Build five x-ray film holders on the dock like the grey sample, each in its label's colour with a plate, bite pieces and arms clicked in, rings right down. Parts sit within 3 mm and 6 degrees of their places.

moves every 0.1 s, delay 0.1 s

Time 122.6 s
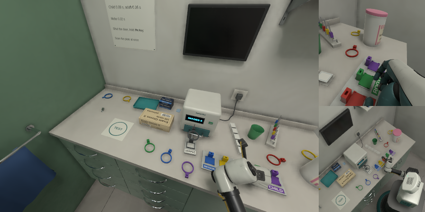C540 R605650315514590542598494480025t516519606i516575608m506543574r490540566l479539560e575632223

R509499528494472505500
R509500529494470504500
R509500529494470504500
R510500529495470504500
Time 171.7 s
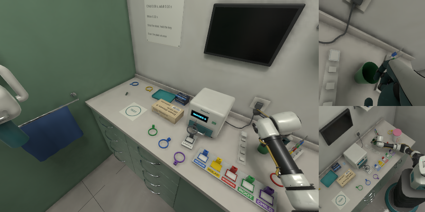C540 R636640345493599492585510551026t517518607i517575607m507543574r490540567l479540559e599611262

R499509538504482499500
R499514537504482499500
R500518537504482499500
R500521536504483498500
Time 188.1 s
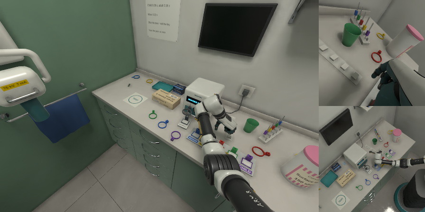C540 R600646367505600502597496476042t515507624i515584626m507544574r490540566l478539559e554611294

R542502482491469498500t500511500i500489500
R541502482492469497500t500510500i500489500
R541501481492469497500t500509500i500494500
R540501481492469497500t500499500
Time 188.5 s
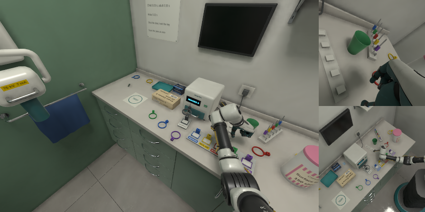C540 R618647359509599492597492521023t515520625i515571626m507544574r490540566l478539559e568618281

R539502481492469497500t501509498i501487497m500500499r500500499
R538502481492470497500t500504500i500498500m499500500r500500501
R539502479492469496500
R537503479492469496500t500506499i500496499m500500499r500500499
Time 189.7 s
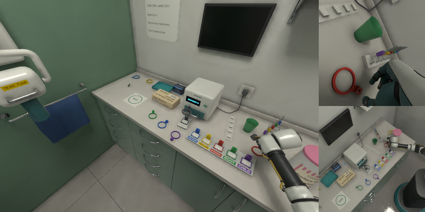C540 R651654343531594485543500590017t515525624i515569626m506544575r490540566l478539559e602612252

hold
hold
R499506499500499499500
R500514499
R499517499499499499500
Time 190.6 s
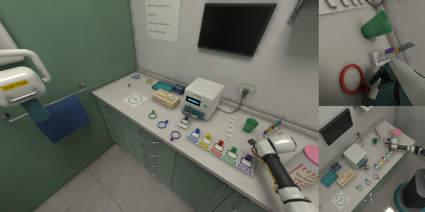C540 R651662343533593485542500591017t515525624i515569626m506544575r490540566l478539559e598615253

hold
R499498500
hold
hold
hold
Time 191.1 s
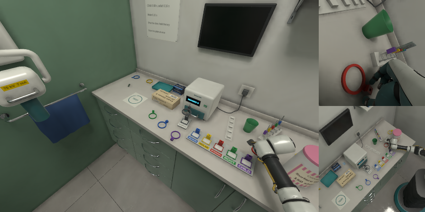C540 R651663343533593485542500591017t515525624i515569626m506544575r490540566l478539559e598615253

Rt500504500i500494500
hold
Rt500504500i501494500
Rt500504500i501494500
Ri501494500
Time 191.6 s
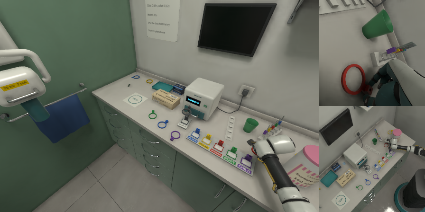C540 R651663343533593485542500591008t515530624i516562626m506544574r490540566l478539559e598615253

Rt499503500i500494500
Rt500499500i500498499
Rt500504499i500495498m500500499r500500499
Rt501509498i501491497m500500497r500500497l501500498
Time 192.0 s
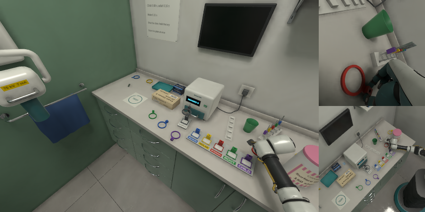C540 R651663343533593485542500591006t515530624i516558626m506544574r490540566l478539559e598615253

Rt502513496i502490496
Rt501512497m500500497r500500497l501501497
R499494499t501512497i502489497m500500497r500500497
R499489499m500500497r500500497l500500498
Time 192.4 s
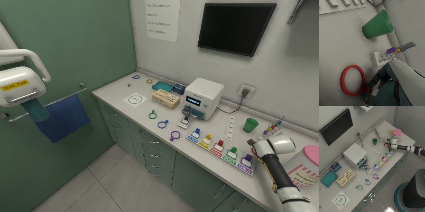C540 R651662343533593485542500591004t515532624i516558625m506544570r490540562l479540556e598615253

R499485499i501488496m500500497r500500497l500500498
R498485500
R499489499m500500497r500501497l500501498
R499494500
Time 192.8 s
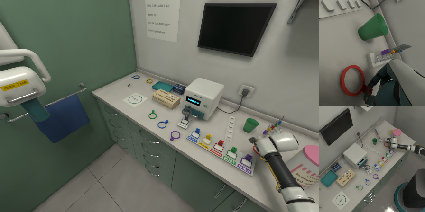C540 R651657343533593485542500591004t515531624i516557626m506544567r490540559l479540554e600614252

hold
Ri502489496m500500497r499501498l500501498
hold
R496498502
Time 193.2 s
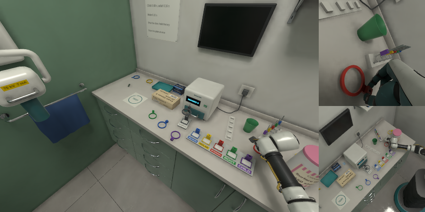C540 R651657343533593485542500591004t515531624i516557625m506544564r490541557l478542552e600614252

R490496507501499500500m500501499r500502499
R482497515501497500500
R473500523501495501500
R469504527501494501500
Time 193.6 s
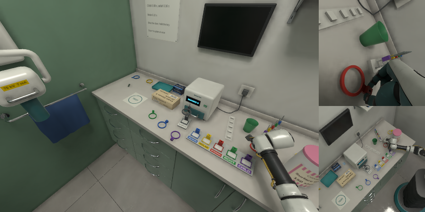C540 R645657349532594487539500592005t515532624i516557626m506545563r490543556l478542551e595616257

R472505526501495500500
R479506520501496500500
R486506512
R492506505501499500500
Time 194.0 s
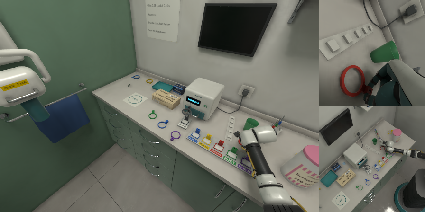C540 R636660358533594490533499594005t515532624i516557626m506545563r490543556l478542551e587619264

R497506501
R499504499
hold
hold
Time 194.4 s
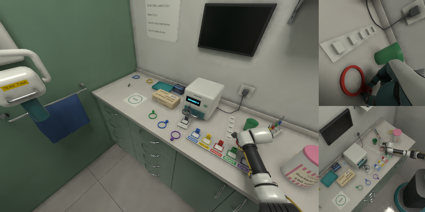C540 R635663358533594490533498594005t515532624i516557626m506545563r490543556l478542551e586620265

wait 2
Rt501509497i501492497
Rt500503499i500497499
Rt500499500i500501500
Rt500497500i500503500
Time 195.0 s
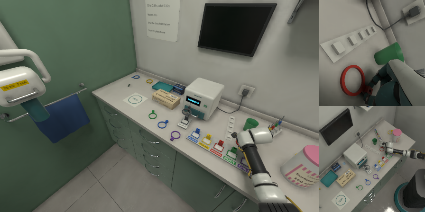C540 R635663358533594490533498594006t515531624i516559626m506545563r490543556l478542551e586620264

Rt500497500i500503500
hold
R499497499t500501500i499503500m500499503r500498502l500499502
R499490499r500499504l501498503
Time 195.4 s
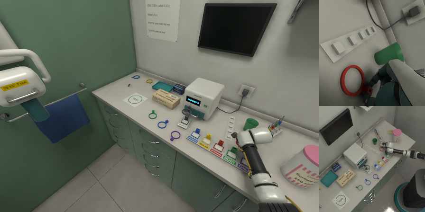C540 R635663358533594490533498594010t515528624i516561626m506545563r490543556l478542551e586620264

R501482498501502501500m500499507r500497505l501498506
R508475494504508505500m500500505r500499506l500500504
R516472489508514510500m500500503l500500503
R524471487512519514500m500500502r500501503l500500502
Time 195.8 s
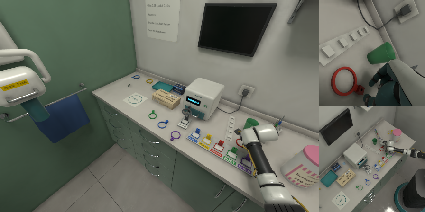C540 R639654356525596493543496590009t515530624i515564626m507544570r490540563l478540557e592617261

R528471489513522516500m500500502r500500502
R529473493513523516500r500500502l500500501
R529474498514523517500m500500502
R529478505515522517500m499500502r500500501l500499501
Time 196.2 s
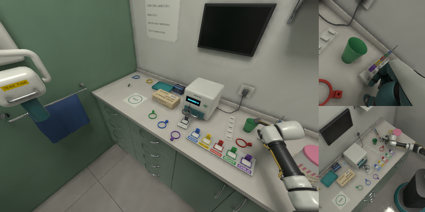C540 R648645354505600505567493574009t515530624i515564626m507544572r490540565l478540558e601610258

R528480511515520516500
R523484515514517514500m500500502
R518487516512513512500l501500500
R510494514509508509500
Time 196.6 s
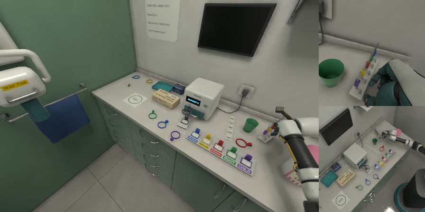C540 R659638361485595529587498550009t515530624i515564626m506544574r490540566l478539559e606602263

R504499512506505506500
R500501506503502502500
R499499502
hold
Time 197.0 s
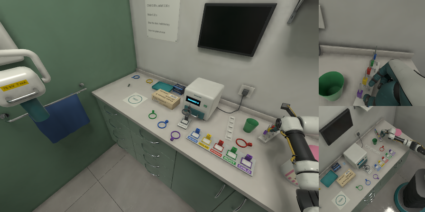C540 R661638365482592535589500546009t515530624i515564626m507544574r490540566l479539559e604601267

hold
hold
hold
R498498498
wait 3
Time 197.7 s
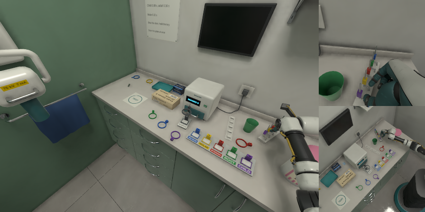C540 R661638364482592535589500546009t515530624i515564626m507544574r490540566l479539559e604602267

R497506503501499500500
R495516507
R494520508501499499500
R494518507501499499500
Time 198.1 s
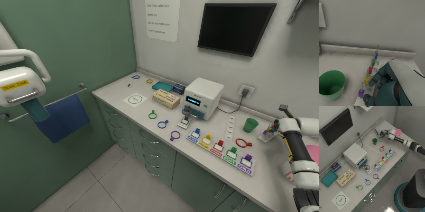C540 R660643367481592535588500547009t515530624i515564626m507544574r490540566l479539559e601603270

R495514505
R496509503
hold
R499499499
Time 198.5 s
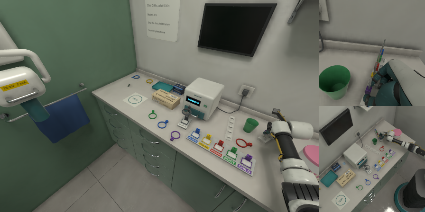C540 R658648369481592536588499548009t515530624i515564626m507544574r490540566l479539559e599604272

R499498498
hold
hold
Rt500505500i501494500
hold
